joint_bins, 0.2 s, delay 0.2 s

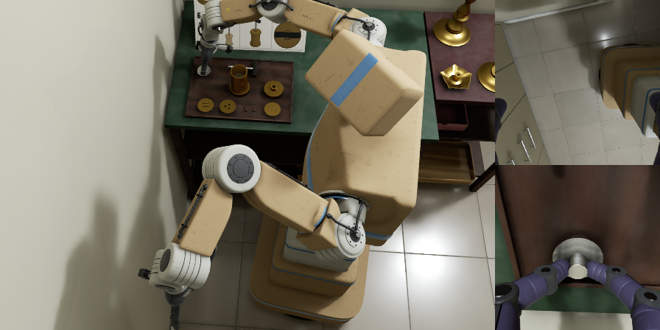R joints 85 27 -125 41 -47 20 18, 550 -405 38, 21 2 -98, -15 99 -1, 12, tips 0 -14 146, 0 14 146. L joints 127 -12 105 105 74 33 -94, 344 442 294, 0 0 -100, 0 -100 0, 126, tips 0 75 146, 0 -74 147. Torso joints 590. Base. Camera 141 619 1432, 10 -43 -90, -98 -22 -1

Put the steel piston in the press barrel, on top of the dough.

152 139 133 154 106 123 129 0 128 128 128 128 128 128 128 128 128 128 128 128 128 255 128 128 128 128 128 128 128 128 128 128
